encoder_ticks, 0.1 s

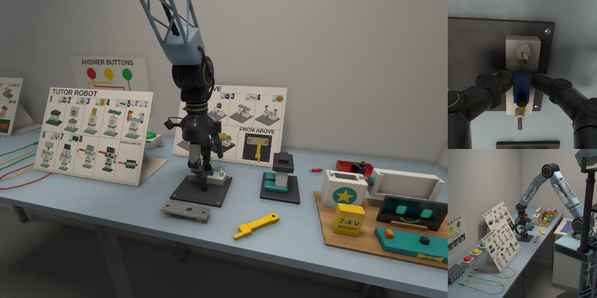R joints 4 38 7 111 -10 29 -7, 695 12 55, 6 -1 -100, 95 30 5, 21, tips 0 -23 175, 30 96 175, 0 21 177, -30 97 175. Torso joints 491. Base. Camera 246 -341 369, 78 48 -41, 53 -85 0
2094,2478,2126,3306,1929,2376,1966,21,0,-23,175,30,96,175,0,21,177,-30,97,175,491,0,0,2048

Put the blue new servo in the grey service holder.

2094,2478,2126,3306,1929,2376,1966,39,0,-32,175,30,115,164,0,30,178,-30,114,165,491,0,0,2048
